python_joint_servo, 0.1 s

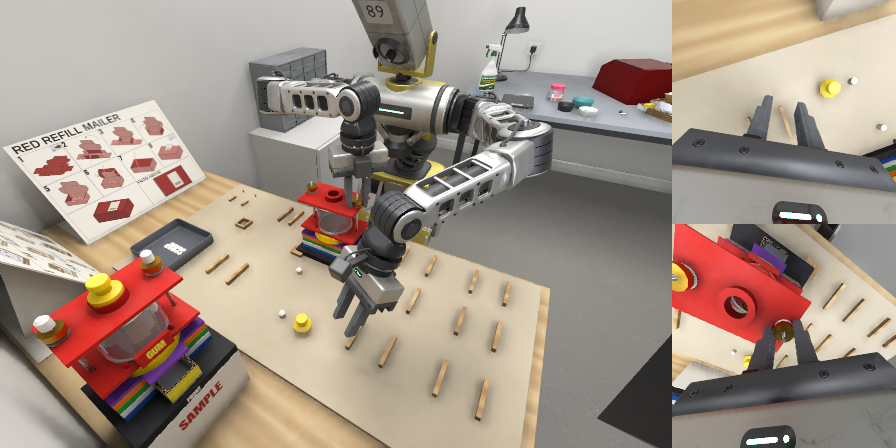R joints 104 1 -85 77 -78 99 -147, 422 63 1010, 0 0 -100, -69 72 0, 24. L joints 101 27 -108 59 -75 59 0, 655 170 931, 36 -21 -91, -49 -87 0, 30. Torso joints 345. Base. Camera 930 336 1398, -66 -43 -62, -52 85 -3
right.servo_j([1.816, 0.021, -1.482, 1.339, -1.354, 1.720, -2.562])
right.gripper.move(0.024)
left.servo_j([1.763, 0.468, -1.887, 1.030, -1.305, 1.033, 0.005])
left.gripper.move(0.030)
torso.move(0.345)
base.move(0.000, 0.000, 0.000)

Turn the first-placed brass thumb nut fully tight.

right.servo_j([1.828, 0.021, -1.498, 1.338, -1.338, 1.709, -2.261])
right.gripper.move(0.016)
